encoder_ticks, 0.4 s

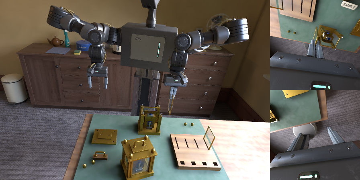R joints 117 37 -113 135 -70 11 -6, 399 -239 238, 0 0 -100, 20 -98 0, 80. L joints 120 28 -111 124 -71 18 16, 439 192 272, 1 0 -100, 21 -98 0, 3. Torso joints 751. Base. Camera 1280 122 765, -86 -13 -50, -19 98 7
3384,2463,760,3581,1249,2174,1983,80,3411,2370,785,3463,1246,2249,2233,3,751,0,0,2048

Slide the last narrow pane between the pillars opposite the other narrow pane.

3385,2461,761,3581,1248,2176,1986,80,3385,2292,813,3478,1266,2229,2332,0,750,0,0,2048
